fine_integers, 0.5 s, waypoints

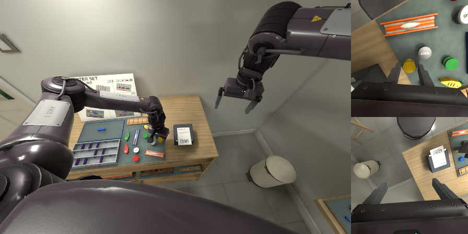R 496 -128 1187, 0 0 -100, 0 100 0, 110. L 439 189 880, 0 0 -100, 18 98 0, 41. Base. Camera 129 18 1553, 59 14 -80, 23 -97 0
49623,-12797,118721,-3,-31397,9,11000,43880,18850,87988,-2770,-31248,-32,4124,0,0,0

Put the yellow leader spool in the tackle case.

49588,-12802,118738,-2,-31392,12,11000,43855,18817,87963,-2779,-31267,-15,2699,-4,1,-3
